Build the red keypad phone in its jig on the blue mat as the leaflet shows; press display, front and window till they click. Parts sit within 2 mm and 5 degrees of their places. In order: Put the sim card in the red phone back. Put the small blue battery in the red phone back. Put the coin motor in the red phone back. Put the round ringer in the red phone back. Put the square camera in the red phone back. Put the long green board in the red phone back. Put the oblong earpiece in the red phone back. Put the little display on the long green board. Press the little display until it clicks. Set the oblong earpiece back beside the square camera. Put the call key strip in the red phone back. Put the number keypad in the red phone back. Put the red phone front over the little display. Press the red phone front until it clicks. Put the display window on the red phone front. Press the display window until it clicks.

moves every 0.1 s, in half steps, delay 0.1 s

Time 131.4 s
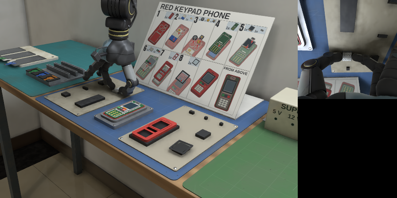C524 R479595480496600506426493567025t500474658i530625657m500523660r470625657e452443402

hold
Rt500501500
R500500500
hold
R498500500
R498502502500500502500
hold
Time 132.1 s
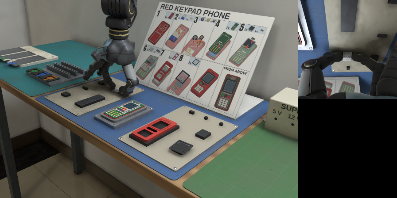C524 R479595480496600506426493567025t500475658i530625657m500523660r470625657e452443402

R498502500
Rt500501500m500498500
Rt500504500m500495500
Rm500495500
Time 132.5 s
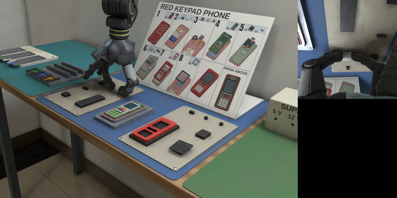C524 R479595480495600506426493567024t500475658i530625657m500523660r470625657e452443402

Rt500504500m500495500
Rt500499500m500499500
Ri500497502m500498498r500497502
Rt500499499i500496503m500498498r500495504
